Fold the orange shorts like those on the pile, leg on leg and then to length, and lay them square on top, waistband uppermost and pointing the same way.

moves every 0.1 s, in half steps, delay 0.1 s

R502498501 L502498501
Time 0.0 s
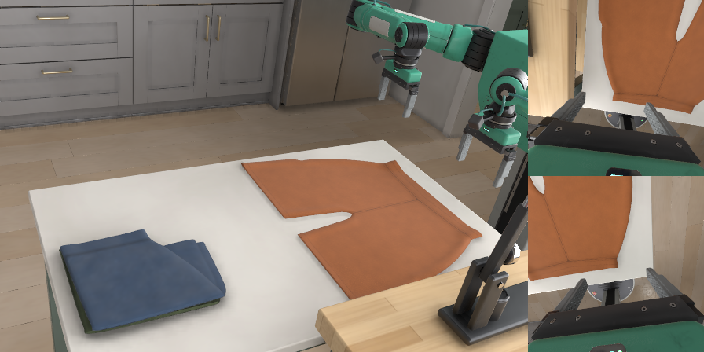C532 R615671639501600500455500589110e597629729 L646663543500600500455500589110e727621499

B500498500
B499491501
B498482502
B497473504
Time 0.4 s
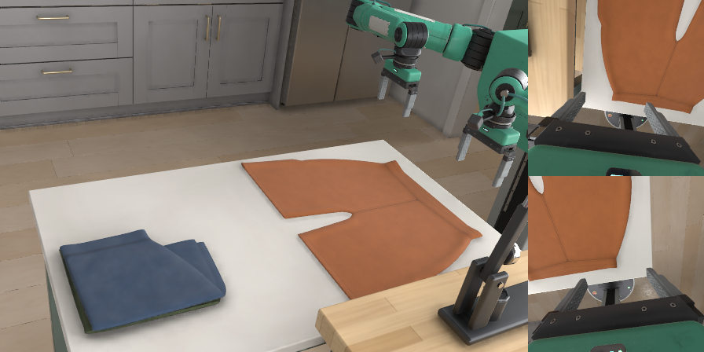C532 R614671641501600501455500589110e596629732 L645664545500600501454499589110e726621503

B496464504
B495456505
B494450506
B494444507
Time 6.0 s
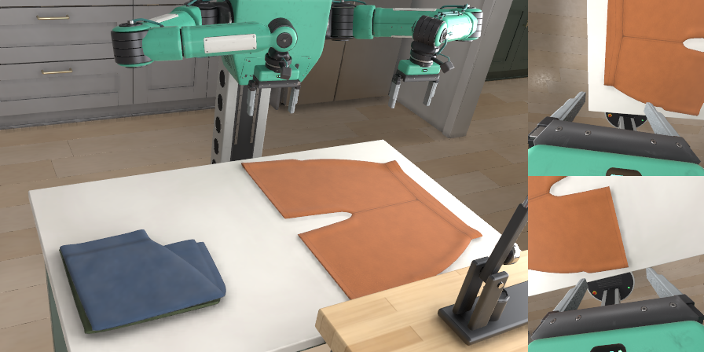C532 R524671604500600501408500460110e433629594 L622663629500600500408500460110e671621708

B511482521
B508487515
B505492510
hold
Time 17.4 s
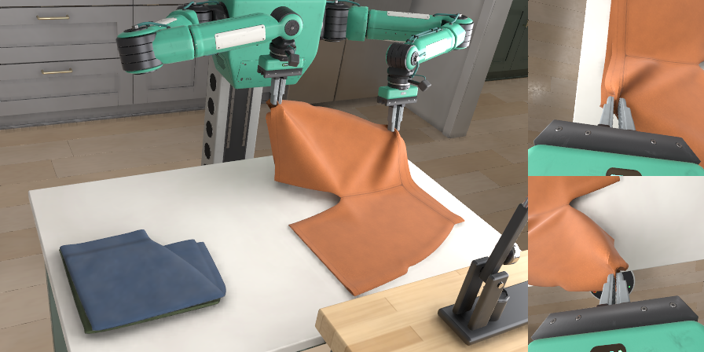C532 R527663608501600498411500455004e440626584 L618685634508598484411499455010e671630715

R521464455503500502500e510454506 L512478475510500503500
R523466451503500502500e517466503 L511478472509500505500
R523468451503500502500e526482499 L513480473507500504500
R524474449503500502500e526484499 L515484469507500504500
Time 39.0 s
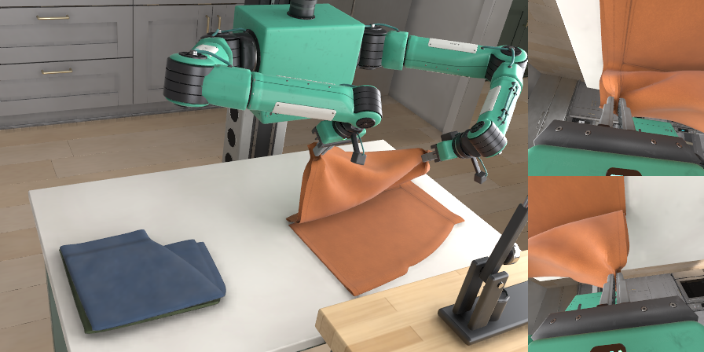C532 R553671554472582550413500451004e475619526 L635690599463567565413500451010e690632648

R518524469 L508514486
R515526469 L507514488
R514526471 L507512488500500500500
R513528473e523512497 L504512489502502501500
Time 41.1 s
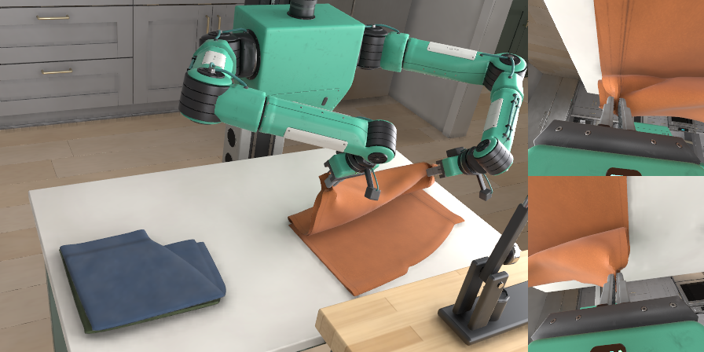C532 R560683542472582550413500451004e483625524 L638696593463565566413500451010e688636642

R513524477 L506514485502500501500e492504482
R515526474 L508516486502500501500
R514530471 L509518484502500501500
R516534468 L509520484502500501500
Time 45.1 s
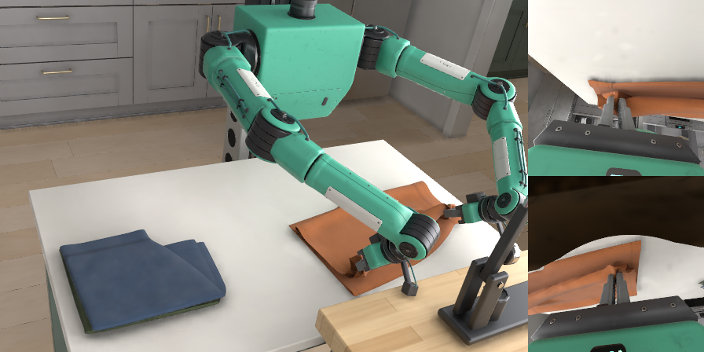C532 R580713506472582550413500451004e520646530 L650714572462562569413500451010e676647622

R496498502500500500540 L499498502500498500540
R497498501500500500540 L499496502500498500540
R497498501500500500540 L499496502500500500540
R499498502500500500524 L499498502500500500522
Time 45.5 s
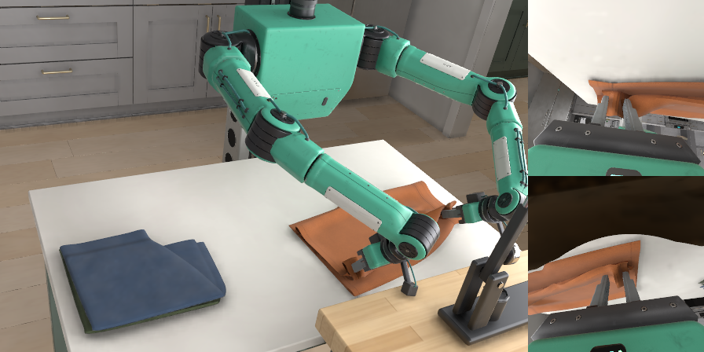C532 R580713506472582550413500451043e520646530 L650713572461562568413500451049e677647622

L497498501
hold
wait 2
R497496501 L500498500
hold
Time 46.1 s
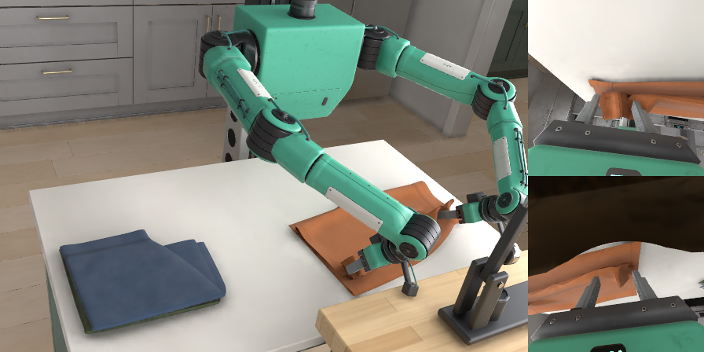C532 R580713506472582550413500451060e521646530 L650713572461562569413500451060e677647622

hold
L497496501
hold
hold
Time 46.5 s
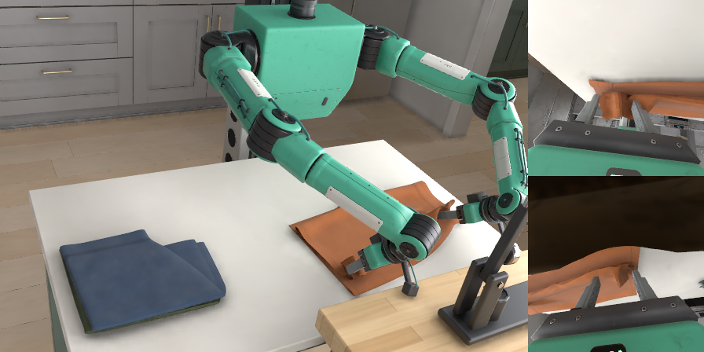C532 R580713506472582550413500451060e521646530 L650713572461562569413500451060e676647622

L499498502
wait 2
R499494497498500499500 L500496496498500499500
R501490494 L503492490
R503484490498500499500 L505486487497502498500
R505482491498500499500 L505484487495502497500
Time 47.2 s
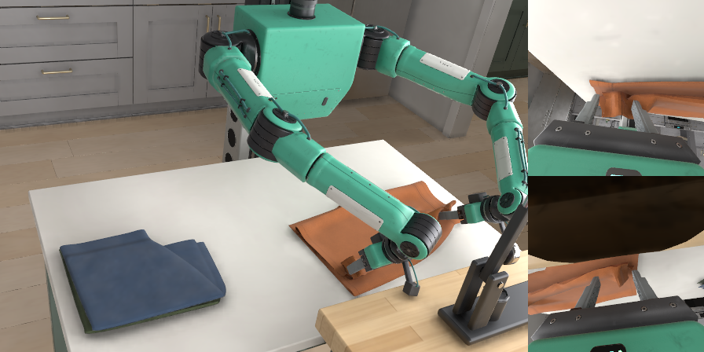C532 R581712505472582550413500451060e522645531 L651712570461562568413500451060e676647621

R505478491497500498500 L506482485495500497500
R502476492 L507478483495498497500
R499472493497500498500 L506474481493500496500e489478487
R499468497493500496500 L505470482490500494500e494476490
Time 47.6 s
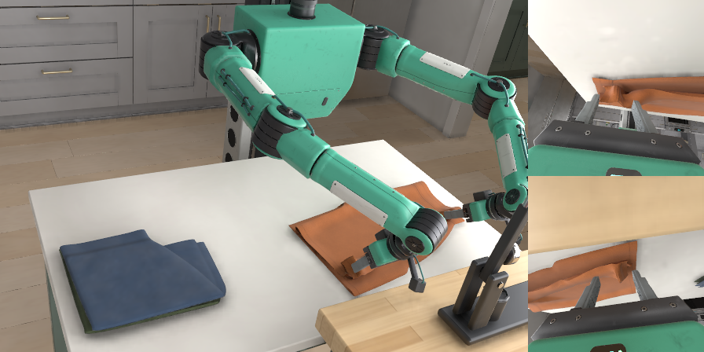C532 R582707502473583548413500451060e523643531 L653709567463566565413500451060e675643620

R498462499488500493500 L505464482483500490500
R497458501484500491500 L505458482477500487500
R497452501483500490500 L502454480474500485500
R497452501483500490500 L499452481474500485500
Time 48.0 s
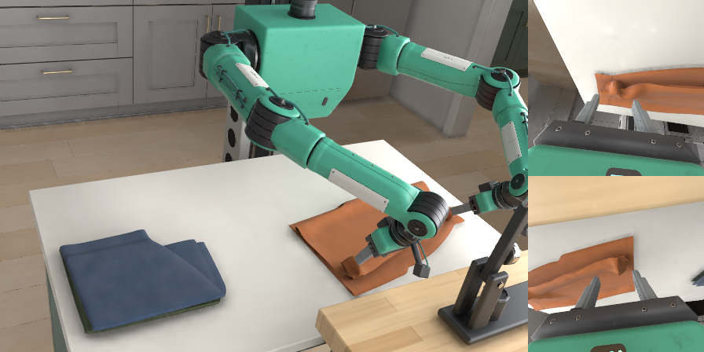C532 R582698501478590539413500451060e515634528 L655700562470578554413500451060e677636623

R498452503483500490500 L493454484476500486500
R494452510481500489500 L488458489476500486500
R486454524481500489500 L476464493477500487500e507462520
R480456539483500490500 L465464496477500487500e504464516
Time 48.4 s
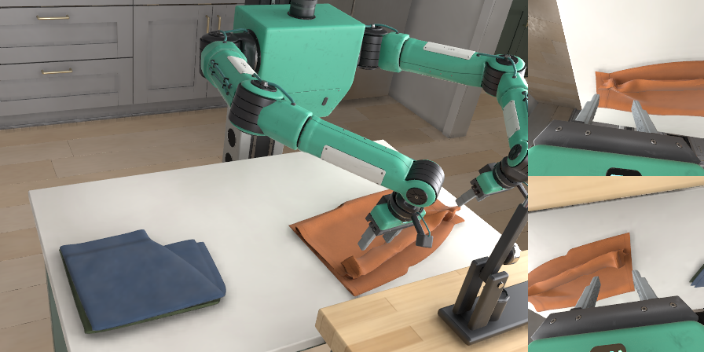C532 R581689504485596526413500451060e504625526 L652691559478589539413500451060e680627628

R476458546484500491500 L460468498479500488500
R477462549486500492500 L460472498480500491500
R478466547488500493500e452466503 L462476499483500493500
R480472544490500494500 L465480501488500493500
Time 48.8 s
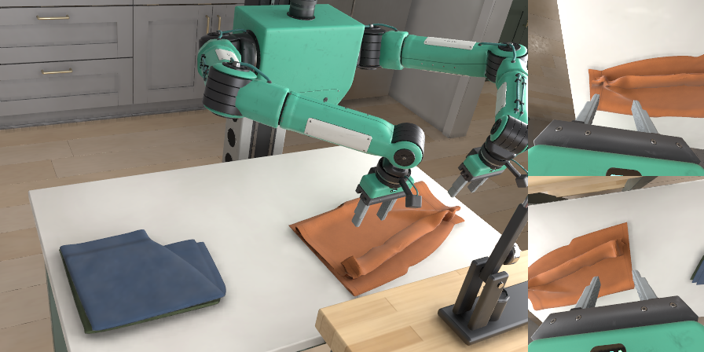C532 R577682512491598516413500451060e491617526 L645686558485595527413500451060e681622632

R486482529493500496500 L476486502493500496500
hold
R499498502
hold
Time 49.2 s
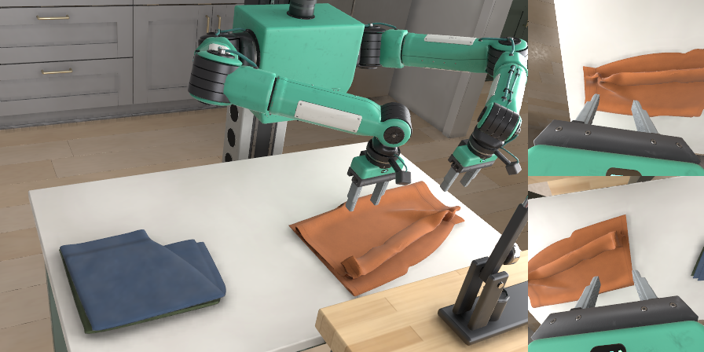C532 R575679517493599512413500451060e487615526 L641684558487597523413500451060e681621632

R498500503501500498540 L498500503498498499540
R499510511499496497540 L489508515495498497540
R502526522495494497540 L482520527490496494540
R504538530491490495526 L476532537484496491526
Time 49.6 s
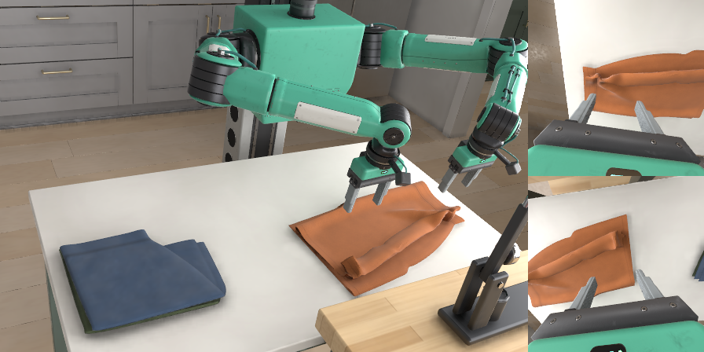C532 R575680518494599511414501450094e486616526 L640686560488597520413500450095e683621635

R504544532491488495500 L473538540483494490500
R503548532490488494500 L471542539482494487500
R503554532488488493500 L472546537480494486500e510504522
R503558532492488493500e506518497 L472546533483492490500
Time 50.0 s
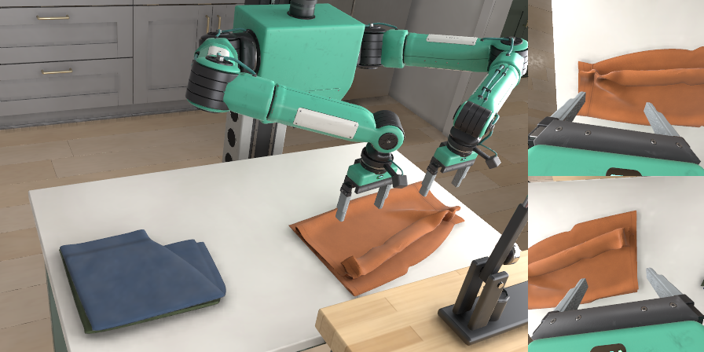C532 R576692525498600502419500442109e485620525 L634696569497600505416501446110e686622641

R504560530496488495500e509522496 L472548528490492494500
R503560527497490498500 L477550524495494497500
R502562524498492499500 L479550520498494499500
R501554519500494500500 L482546515
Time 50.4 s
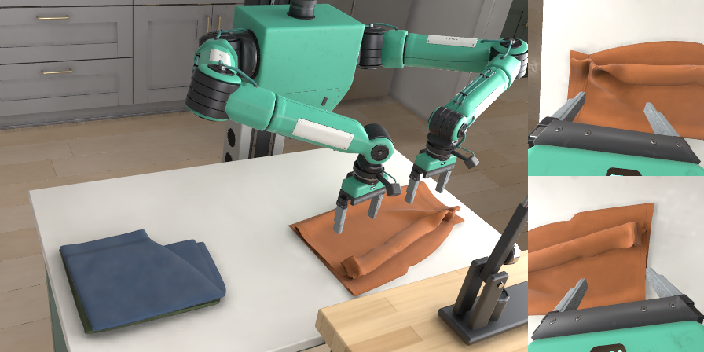C532 R577704531500600500423500436109e488625525 L629705573500600500418500442110e687626642

R501546514500494500500 L487540511500496500500
R500538509 L492532507
R500532504 L497526505
R499524502 L498522503
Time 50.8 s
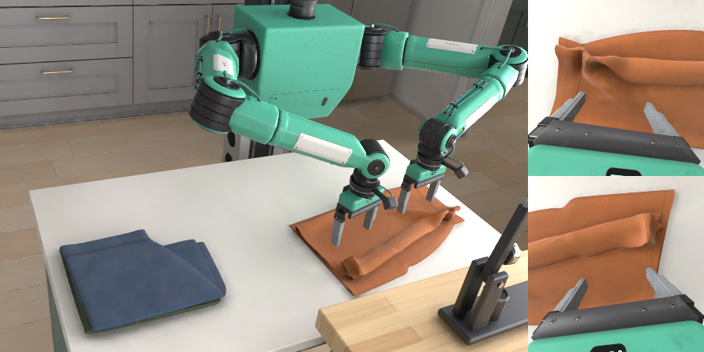C532 R577714533500600500425500434109e489630524 L627713575500600500420500440110e686630640

R498518503 L498518503
R496514502 L499514502
R497508501 L499510502
R500504500
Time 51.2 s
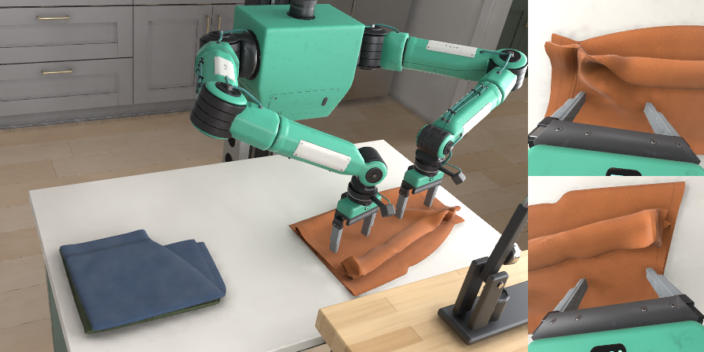C532 R577718533500600500425500434109e490632524 L627718575500600500420500440110e686632640

L497500501
R499498502
hold
L499498502
R501498498 L501498498e495494493
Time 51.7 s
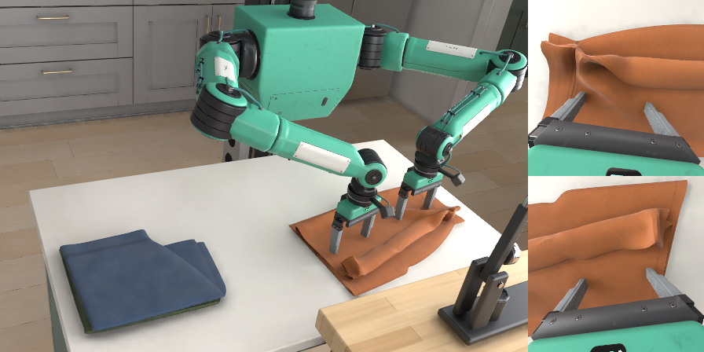C532 R577718533500600500425500434109e490632524 L627718575500600500420500440110e686632640

R504498493 L505498496
R504498489 L507498492
R504498489 L509498489
R507498488 L508498486
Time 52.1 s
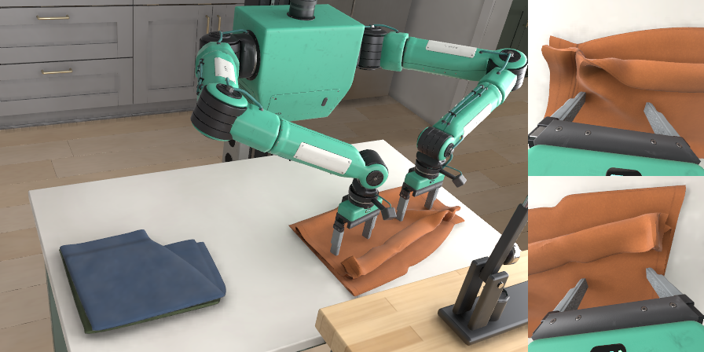C532 R578718531500600500425500434109e491632524 L628718574500600500420500440110e686631639

R508498486 L508498486
R509498484 L510498487
R509498484 L511498485
R510498483e513502501 L511498485
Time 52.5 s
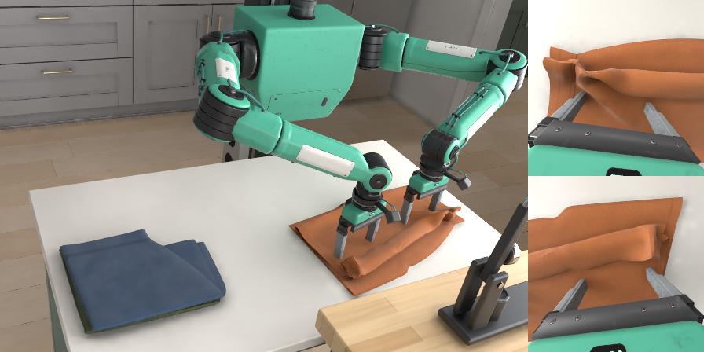C532 R581718528500600500425500434109e492633524 L631718570500600500420500440110e686632638

R509500480e513502501 L512498484
R509500480e513504501 L513498482
R509498480e513508501 L513498482
R511498481e515504502 L513498482500500500500
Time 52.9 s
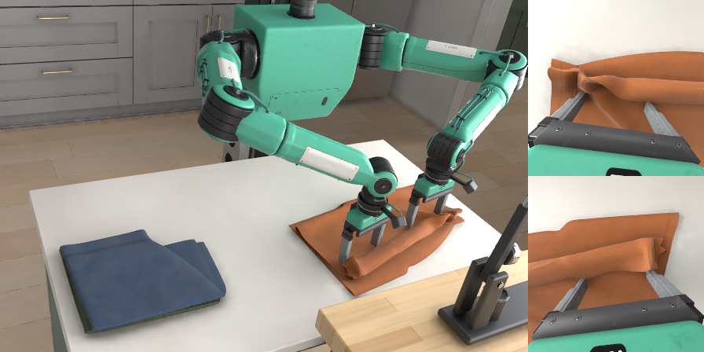C532 R583718524500600500425500434109e495633524 L633718567500600500420500440110e685632637

R511498481 L513498482
R511498481 L513498482
R509496480 L513498482
R509498480 L513498482
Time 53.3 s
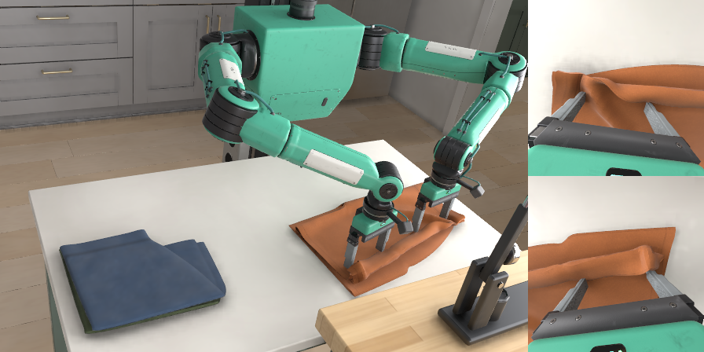C532 R585718519500600500425500434109e497634524 L636718563500600500420500440110e685632636

R510498483 L512498484
R509498484 L509498484
R509498484 L509498484
R507498483 L511498485
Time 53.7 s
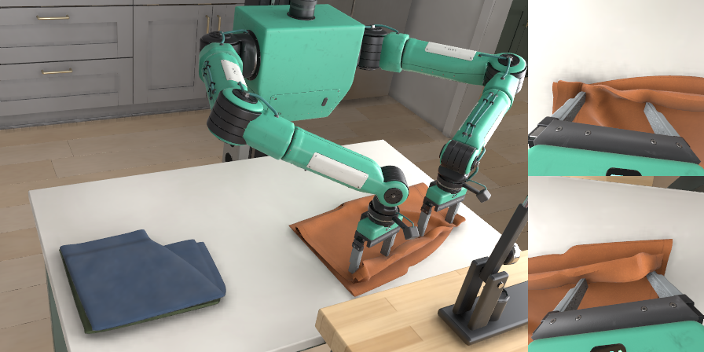C532 R588718515500600500425500434109e500635525 L639718559500600500420500440110e684633634

R507498488 L510498487
R506498490 L506498490
R505498491 L504498493
L503498495e494496490
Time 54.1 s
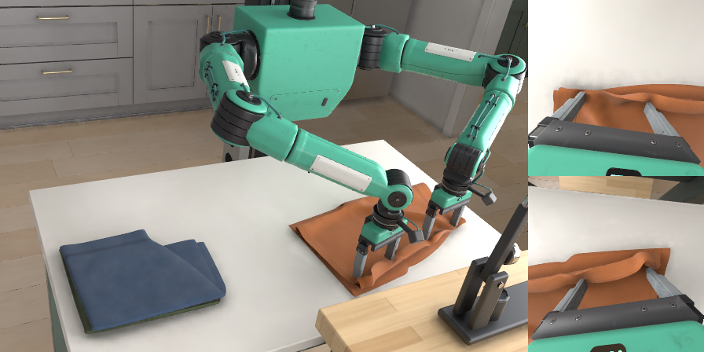C532 R590718512500600500425500434109e501635525 L641718556500600500420500440110e683634633

hold
hold
hold
hold
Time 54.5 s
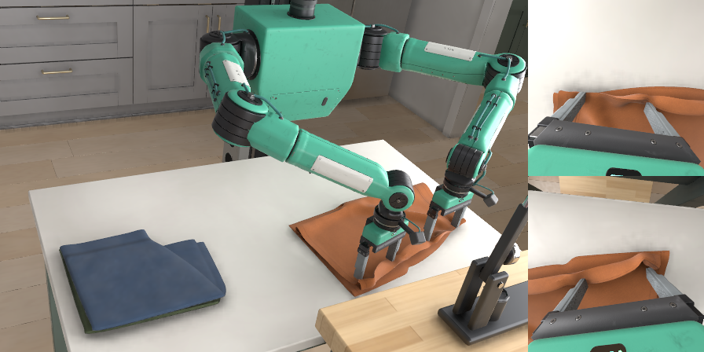C532 R590718512500600500425500434109e501635525 L641718555500600500420500440110e683633633

R499498497 L501498498500498500500
R500498491 L503498495
R501498489 L505498491500498500500
R502498488500502500500 L506498490500496500500
R503498486 L507498488500494500500
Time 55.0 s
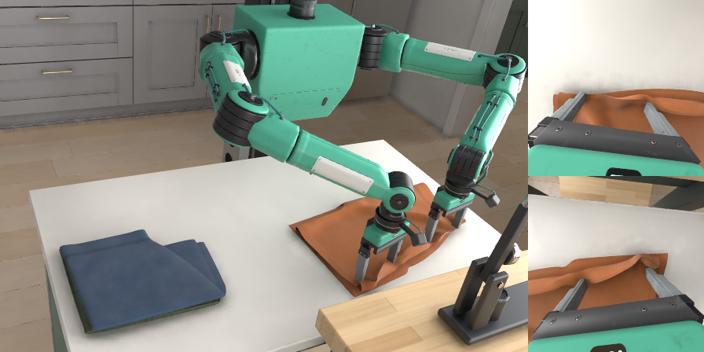C532 R590718510500600500425500434109e502636525 L642718554500600500421500439110e683633632

R504498484 L507498488
R503498483500502500500 L508498486500496500500
R503498483 L508498486500494500500
R502498480500504500500 L508498486500494500500
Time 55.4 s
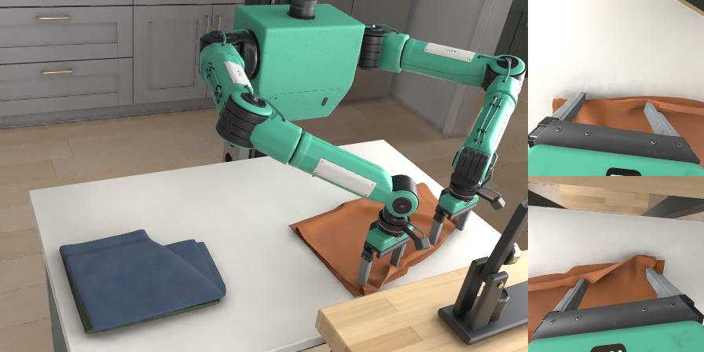C532 R591718506500600500424500435109e504637525 L644718551499600500423500436110e682634631

R502498480 L507498488498496499500
R503498483500502500500 L507498488498496499500
R502496485498504499500 L506496490500496500500
R500496488 L505496491501496498500
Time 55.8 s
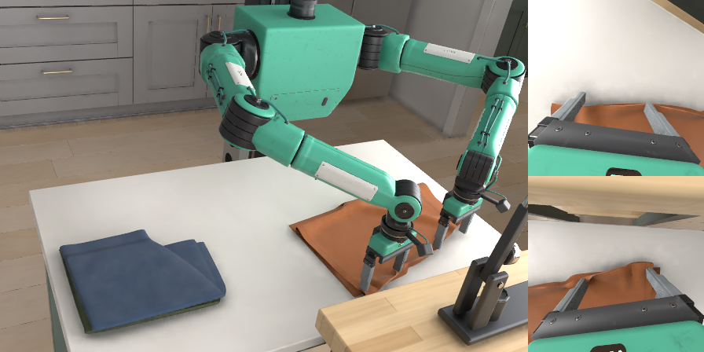C532 R593718502500600500423500437109e506637526 L646718548500600500425500434110e681634629

R499498490 L502498492
R499498495 L500498496500498500500
hold
R499498502
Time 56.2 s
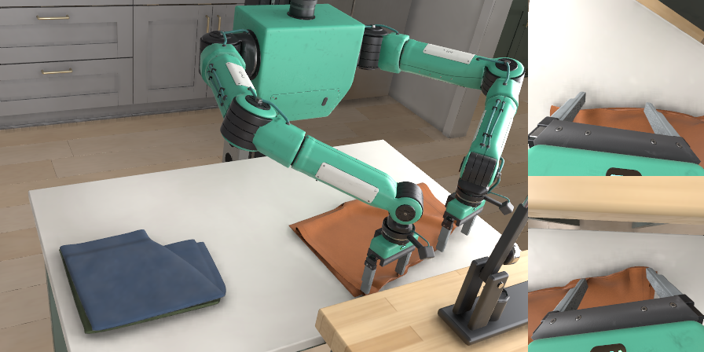C532 R593718500500600500422500437109e506638526 L647718546500600500427500432110e681634628

hold
hold
R499494497 L500494500
R500488496500502500500 L502490497498502499500
R500482496 L501482494498504499500
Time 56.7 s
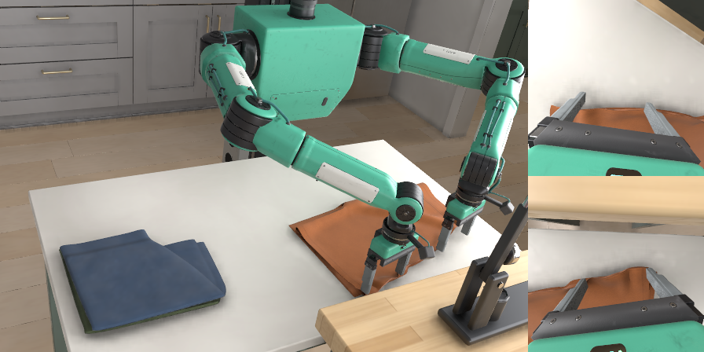C532 R593717500500600500422500437109e506637526 L647717546500600500426500432110e681634628

R499476497500502500500 L501478494500504500500
R499468497500502500500 L501470494500504500500
R497462498500502500500 L501464494500504500500e493482492
R494452503500506500500 L493452489500508500500
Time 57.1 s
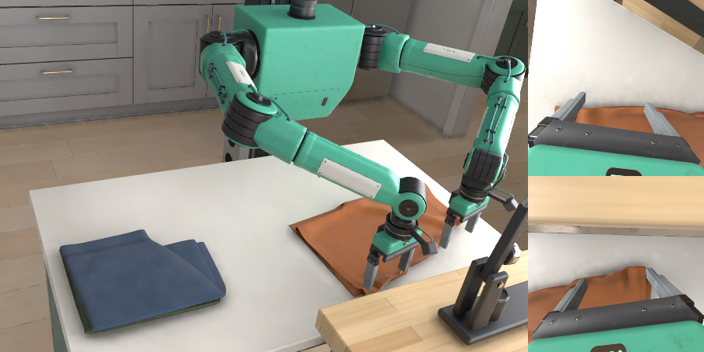C532 R593712499500600500421500439109e506634526 L648712544500600500424500435110e680631628

R489442507500508500500 L484440484500512500500
R485432510500508500500 L472432480500512500500
R482428515500508500500 L466428478500512500500
R474428525500510500500e472456500 L461434484500514500500e475470474
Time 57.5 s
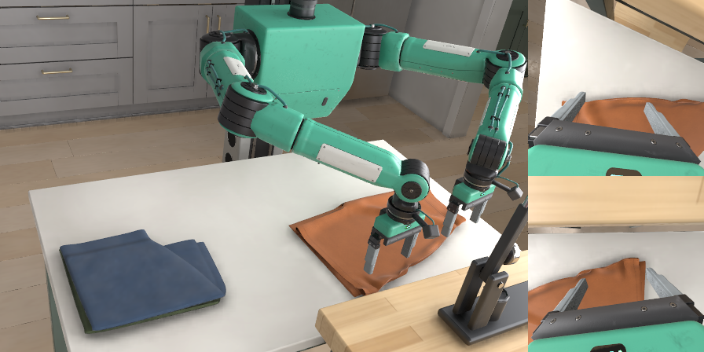C532 R591700500500600500418500443109e502627526 L644700540500600500419500441110e678626625

R469430535500510500500 L459440491500512500500
R462434547500510500500 L460450498500512500500
R458438557503508499500 L461456503500510500500
R459448555502506501500 L465464505500508500500
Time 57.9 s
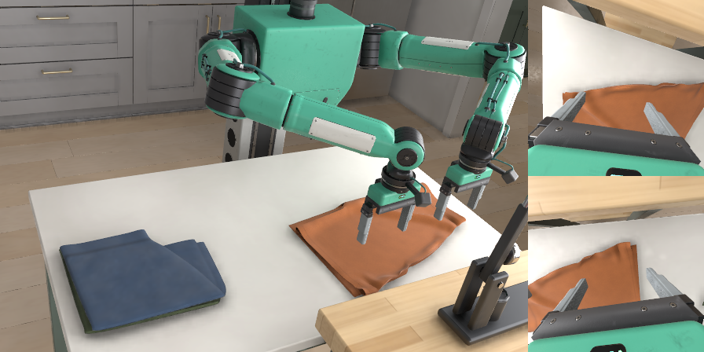C532 R584686508500600499414500449109e491618526 L636688538500600500414500449110e674620622

R463456548500506500500 L468470504500508500500
R479474529 L479484504
hold
hold
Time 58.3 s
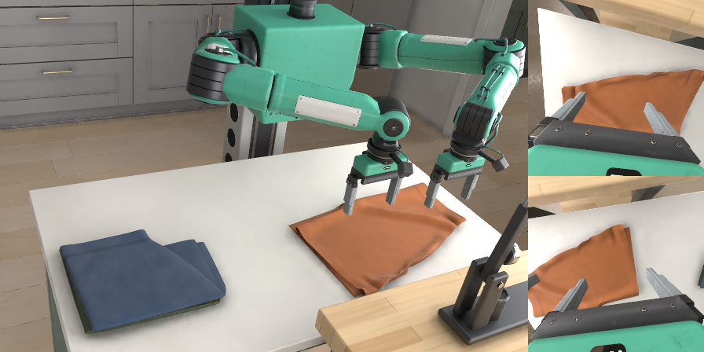C532 R578678516501600499412500452109e486614527 L631683539500600500412500452110e673618621

R501500503
R498498503
hold
hold
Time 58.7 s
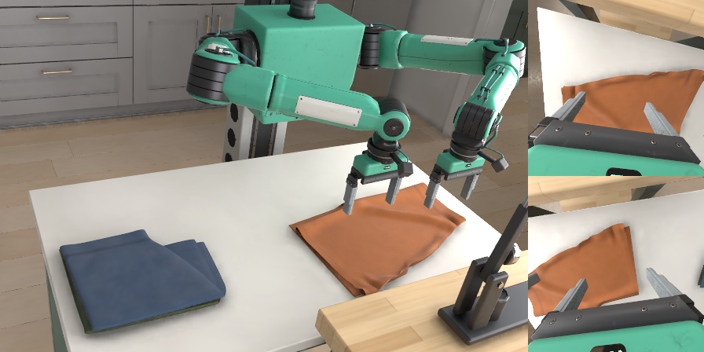C532 R578678516500600500412500452109e486614527 L631684539500600500412500452110e673618621

hold
L501498503
hold
hold
hold
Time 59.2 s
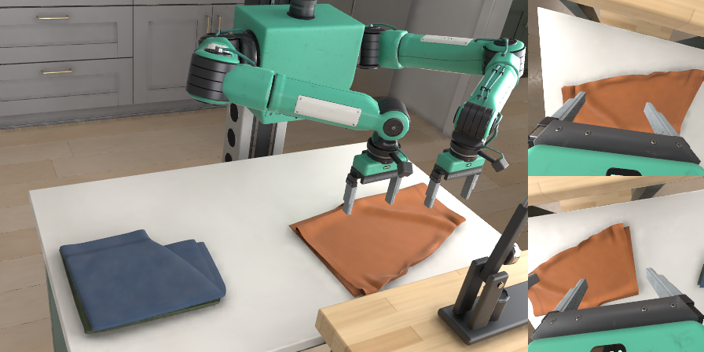C532 R578678516500600500412500452109e486614527 L631684539500600500412500452110e673618622

R492498518500516500461 L497498501500514500460
R486500536500530500500e491486504 L498498499500530500500
R485500542500536500500 L498498499500538500500
R485500542500536500500 L498496496500538500500e493502492
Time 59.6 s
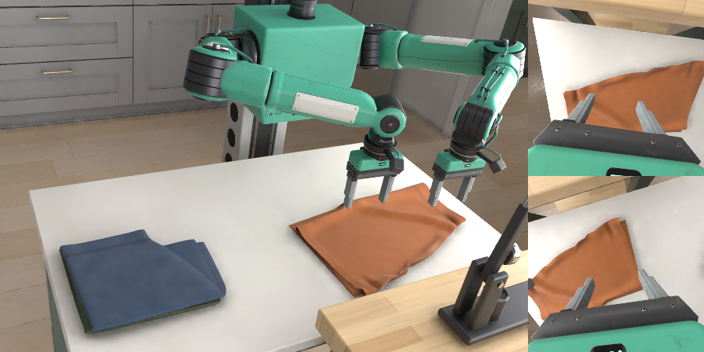C532 R576679522500600500404500471070e483612527 L631683539500600500404500472070e673619621

R488500541500536500500 L498498496500536500500
R488502541500538500500 L498498496500536500500
R490504542501538498500 L498498496500536500500
R490504542501536498500 L496498495498536499500
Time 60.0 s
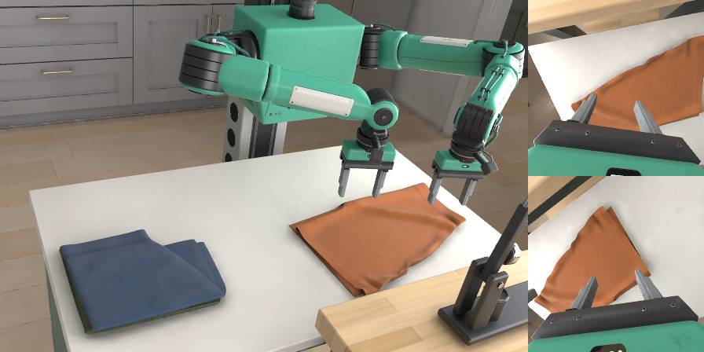C532 R574679530500600500400500496070e481610528 L631683537500600500400500495070e673620620

R490504542500536500500 L496498495498536499500
R492504542500536500500 L496498495500536500500
R493504540502536501500e505488503 L496498495500536500500e493502489
R493504540502536501500e505486503 L496500495500538500500
